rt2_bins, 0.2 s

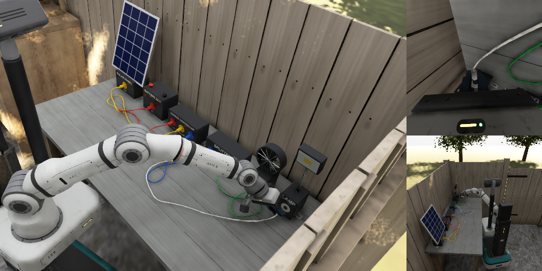R 750 478 54, 61 28 -74, -79 19 -58, 13. Base. Camera 814 -319 986, -34 68 -65, 84 53 11

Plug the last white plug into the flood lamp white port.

0 130 136 127 127 128 128 255 128 128 128
